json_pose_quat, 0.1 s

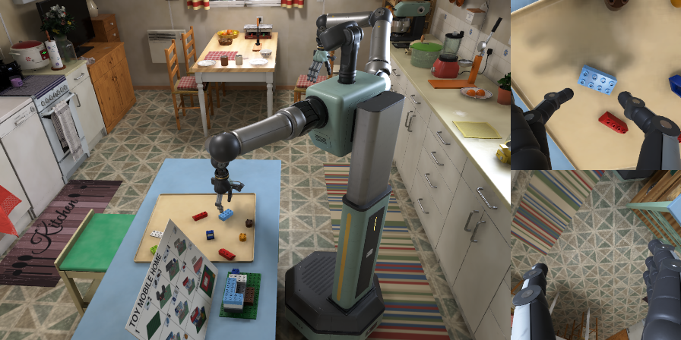R 527 -391 395, 0 0 -100, 0 100 0, 126, tips 0 -75 145, 23 74 147, 0 74 147, -23 74 147. L 306 467 77, 0 -2 -100, -45 90 -2, 59, tips 0 39 145, 23 -102 129, 0 -37 147, -23 -101 131. Base. Camera -769 1164 1112, 64 -52 -56, -65 -76 -3
{"right": {"position": [0.527, -0.391, 0.395], "rotation": [0.001, 0.001, -1.000, 0.000], "gripper": 0.126, "thumb": [0.000, -0.075, 0.145], "index": [0.023, 0.074, 0.147], "middle": [0.000, 0.074, 0.147], "ring": [-0.023, 0.074, 0.147]}, "left": {"position": [0.306, 0.467, 0.077], "rotation": [0.002, 0.229, -0.973, 0.009], "gripper": 0.059, "thumb": [0.000, 0.039, 0.145], "index": [0.023, -0.102, 0.129], "middle": [0.000, -0.037, 0.147], "ring": [-0.023, -0.101, 0.131]}, "base": [0.000, 0.000, 0.000]}

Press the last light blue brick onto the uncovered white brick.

{"right": {"position": [0.528, -0.390, 0.395]}, "left": {"position": [0.307, 0.467, 0.058], "rotation": [-0.002, 0.229, -0.974, 0.005], "thumb": [0.000, 0.038, 0.145], "index": [0.023, -0.103, 0.129], "ring": [-0.023, -0.103, 0.129]}}
